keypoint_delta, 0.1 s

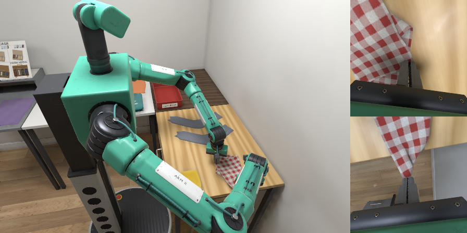R 323 870 530, -1 100 -1, 98 1 19, 1. L 233 921 759, 11 99 -2, -94 11 32, 3. Base. Camera 1739, 0 62 79, 100 1 0

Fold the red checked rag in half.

R500500500504500501496500499 L506485498459502513513502494 B500500500
